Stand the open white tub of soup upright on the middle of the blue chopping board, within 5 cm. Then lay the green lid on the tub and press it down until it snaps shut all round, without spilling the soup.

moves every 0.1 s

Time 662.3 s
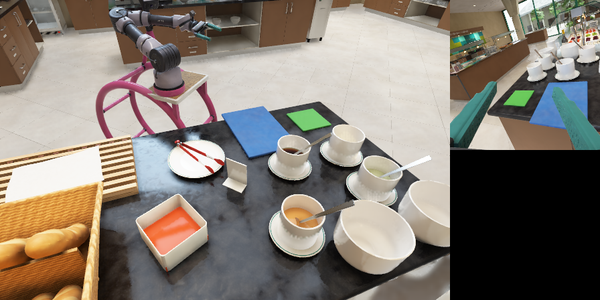C540 R488607625573507432435538434080e344599667

R500499500
R497498501501500499500
R492496503502499497500e491498489
R482492506504498495500e480495476
R472487507506497493500e471495462
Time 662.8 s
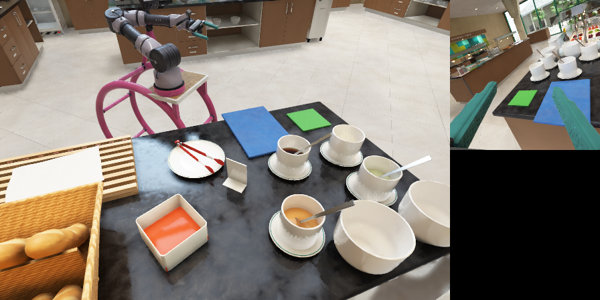C540 R482605627575506434439544434080e340598662

R463481507508496493500e465485443
R457477503510494495500e464470421
R458475494511494500500e473457406
R463476482510495507500e484459405
R475482472509497513500e495467421
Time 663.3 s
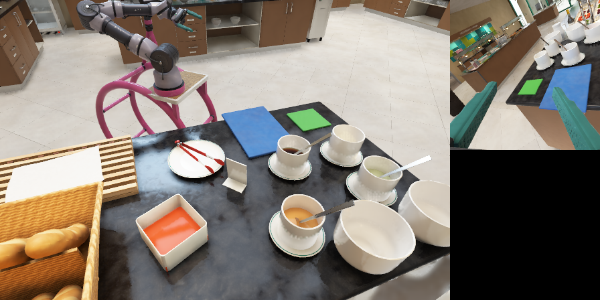C540 R462593623581519445445556438080e324582619

R487489466507500516500
R497495462506503517500
R503498459505505518500
R507501456504508517500
R509504455503510516500
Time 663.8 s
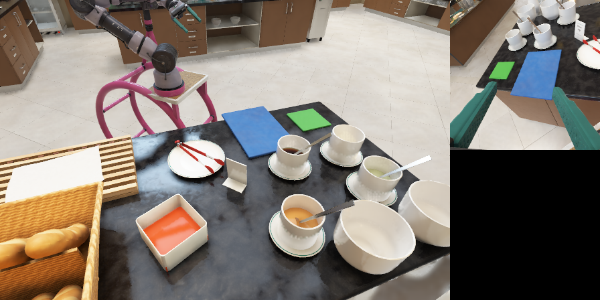C540 R462591601566550443425541449080e331566597

R510506453503512515500
R511507451503514513465e527469521
R511508449503515512500e531468525
R511509448503516511500
R510510447503517509500
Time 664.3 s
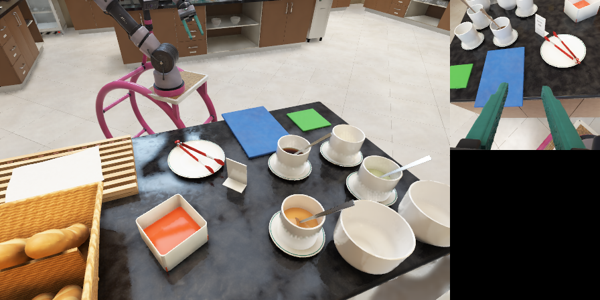C540 R468596574535566434407524474045e347548606

R509510446503517508500
R508510446502516507500
R506511446502516506500
R505511446502516505500
R504511446502516504500
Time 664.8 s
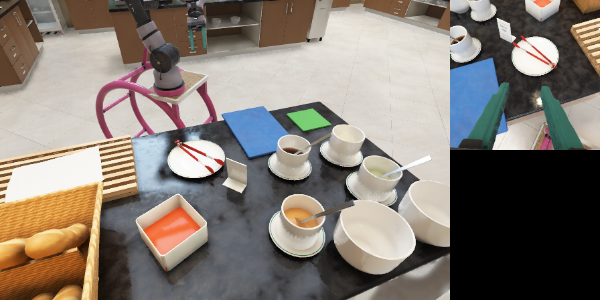C540 R472602544507573432401513504045e374531611

R502512447501515503500
R501512447501515503500
R500512446501514503500
R499512446502513502500
R497512447502513501500
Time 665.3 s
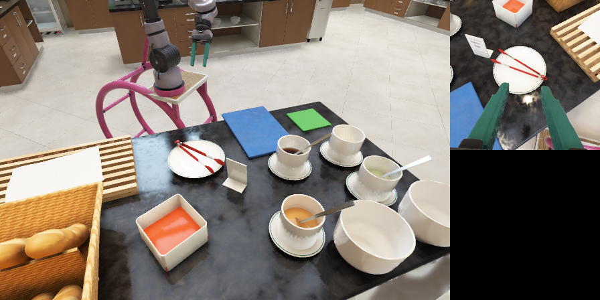C540 R472609516485576436405507530045e403521603

R497513446501512501500
R496513446501511501500
R495513447501511501500
R494514448501510501500
R494515448501509501500
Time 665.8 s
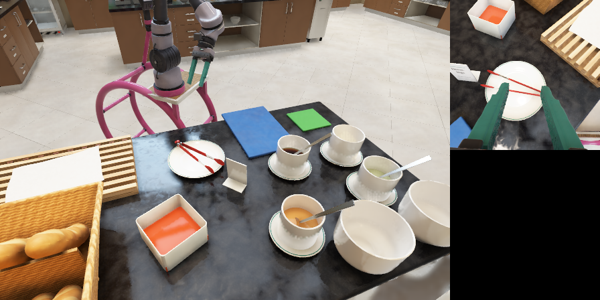C540 R471618487471577444413503549045e429520586

R493514449501509500500
R492515449501509500500
R491515450501508500500
R491516450501507500500
R491516451500506499500
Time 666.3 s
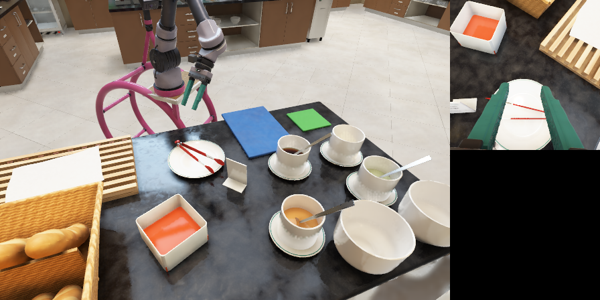C540 R467627458463579451422501562045e448527566

R491517451500506499500
R490518452501505499500
R489520452501505499500
R488520453501505499500
R489521453501504499500
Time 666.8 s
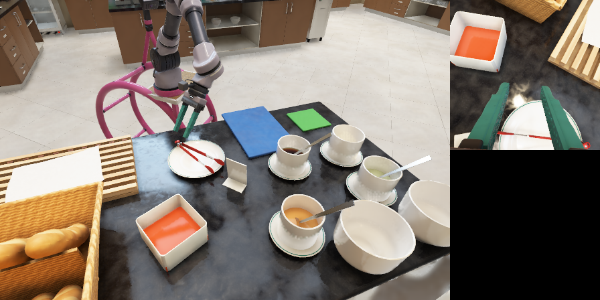C540 R461638431459581458429500570045e458540542

R488522454500503499500
R488524455500502500500
R487525456500502499500
R487527457500502499500
R486528458500502499500
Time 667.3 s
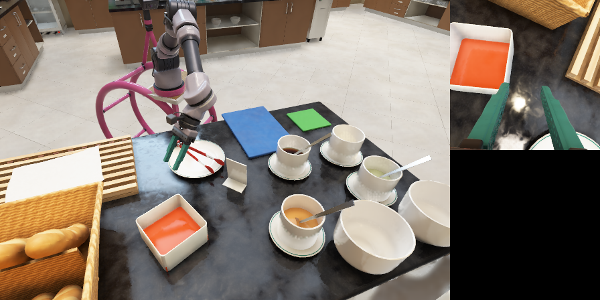C540 R454653406458582461432500573045e459560519

R487530459501502499500
R487529463
R489527469500500499500
R492519478
R494512486
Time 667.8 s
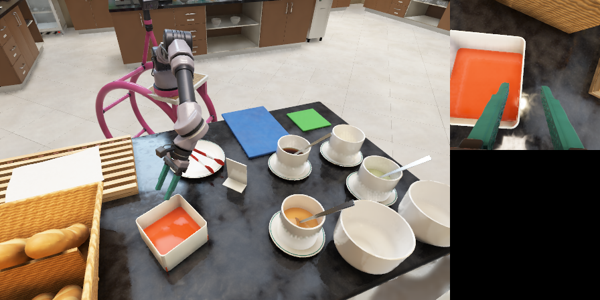C540 R449668389458583463434499575045e456582503

R497505494
R498501499
hold
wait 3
R500497502
R500496502
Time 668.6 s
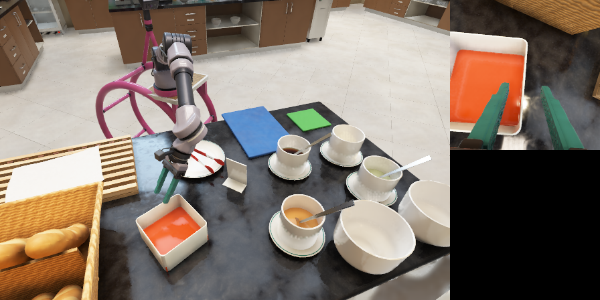C540 R448669387458583463433500575045e455584501

R500496502
hold
hold
R498503500
R496509498
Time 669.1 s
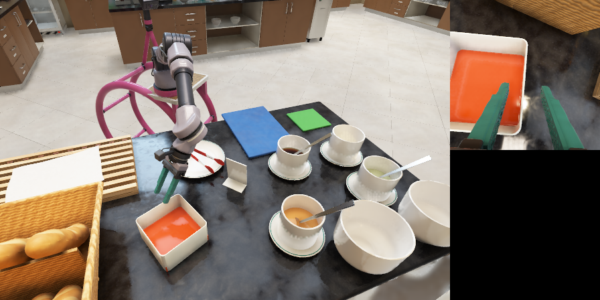C540 R448670387458583463433500575045e455584501

R493517495
R491522494
R490526493
R490524493
R492519495
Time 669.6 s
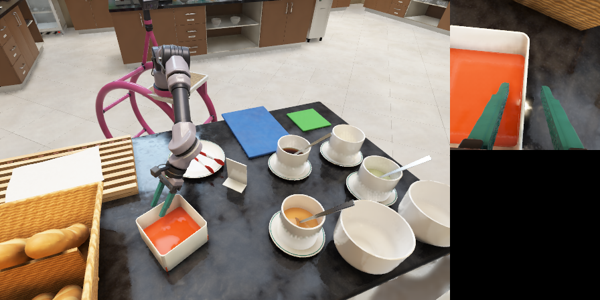C540 R443683383458583463433500575045e453594497

R495511497
R498504499
hold
hold
R499498501500500500460
R499498501500500500460
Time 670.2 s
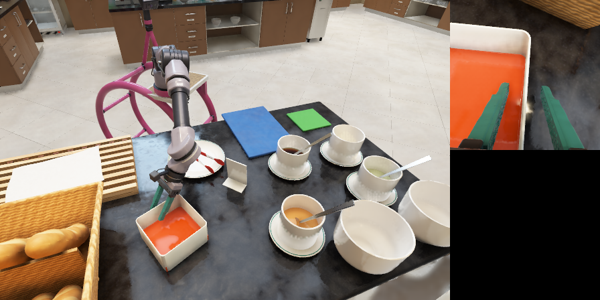C540 R443685382458583463433500575045e452597495

R499498502500500500460
hold
hold
R500498501500500500470
hold
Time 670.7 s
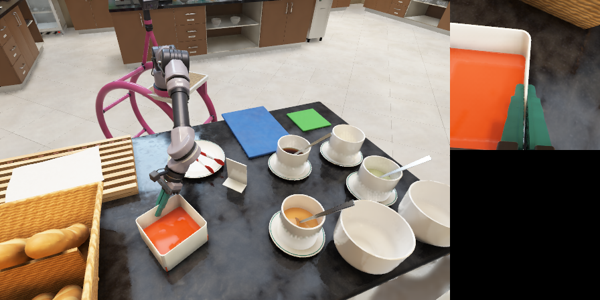C540 R443685382458583463433500575003e452597495

hold
hold
hold
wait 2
R500494501
R500489501
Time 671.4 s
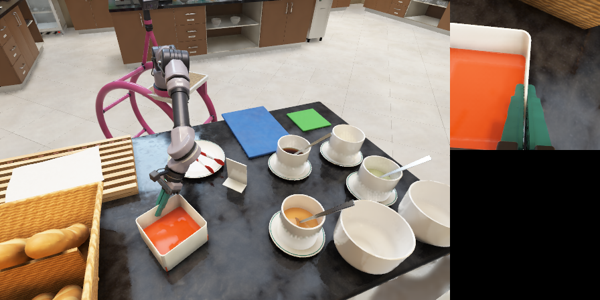C540 R443685382458583464433499575003e452597495

R499479501
R500469501
R500458500
R501451501
R501449501
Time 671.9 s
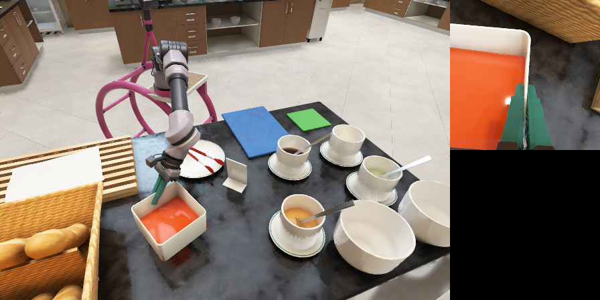C540 R443667383457583465433497574003e452590497

R501450502497500498500
R502453508497499498500
R503453516498497498500
R506459527498494498500
R508466536498492498500
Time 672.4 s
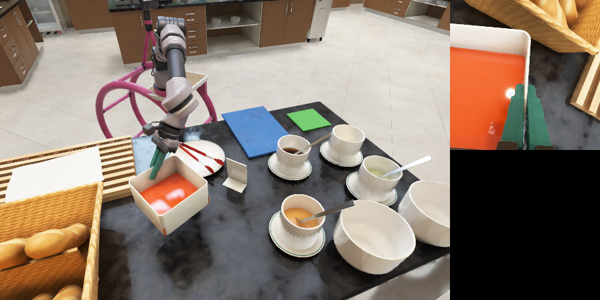C540 R444645391460583461428498570003e450571507

R511478545498491498500
R510487550498491498500
R511493553498490498500
R513495553499489498500
R515496553499489498500
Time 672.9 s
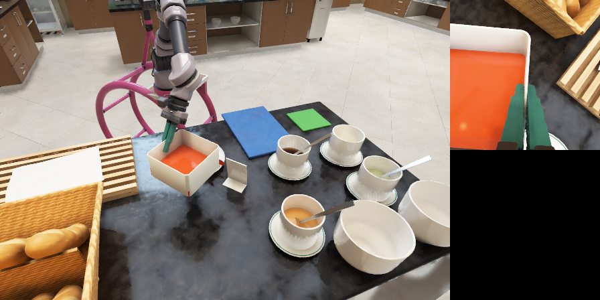C540 R450641418469583453416499554003e449545530

R517496552499490499500
R518496551499490499500
R521496551499489498500
R522496550499489498500
R525496550500489498500
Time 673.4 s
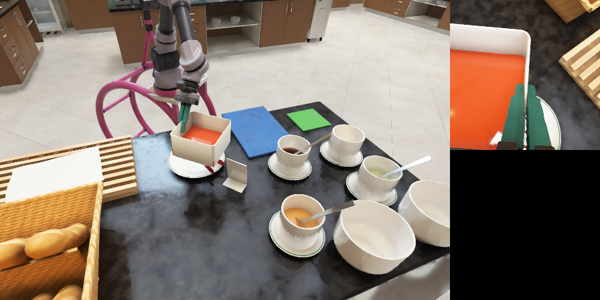C540 R462641445479583448406499535003e447532551

R526496548500489498500
R528496547499489498500
R530497546499489498500
R532497546500489497500
R533496545500489497500
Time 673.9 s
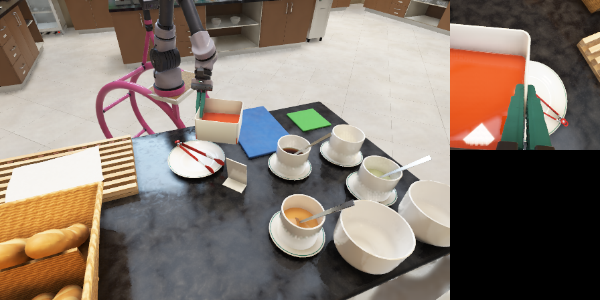C540 R477641470491583445401499514003e444525567

R536496543499489498500
R537496542499489498500
R538496541500489498500
R539496541500489498500
R541496540500489497500
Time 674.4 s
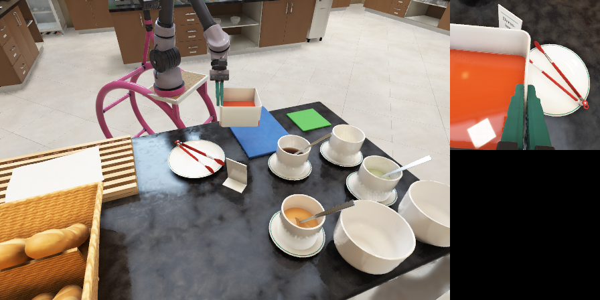C540 R498641492502582444400498493003e443523576

R539497539500489497500
R539498539500490498500
R538502538501490498500
R536507536501490497500
R531516531500491497500
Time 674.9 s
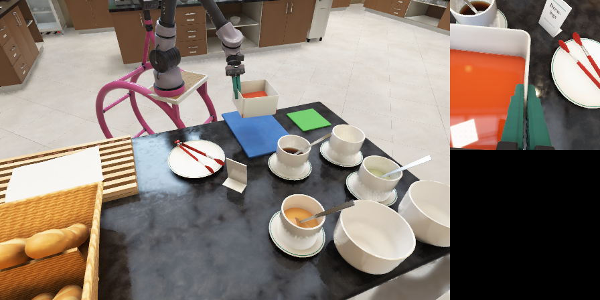C540 R519645512514582445404498474003e448524579

R526524527500493498500
R518531520501495498500
R512535514502496497500
R506536508
R502535504501499498500
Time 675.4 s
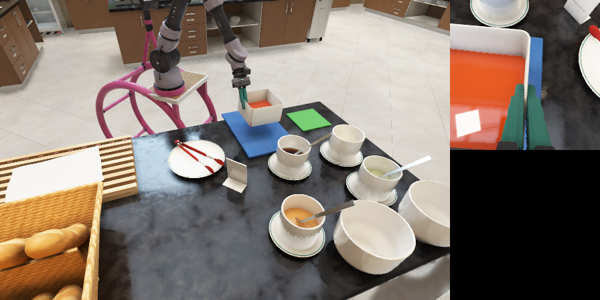C540 R527664519518583446406498466003e464530577

R500531502e525515488
R499526502e520513488
R499516501
R499507502
R499500501
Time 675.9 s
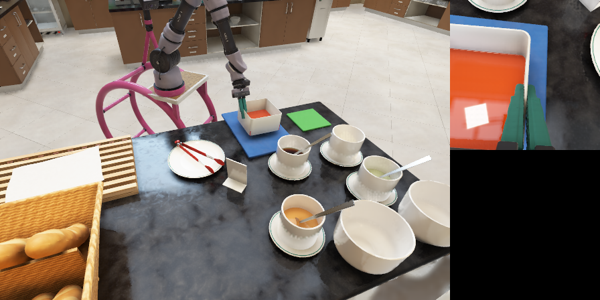C540 R526676519518583447406498466003e475537572

hold
R500496502
R500496502501500497500
hold
R500495501501500497500
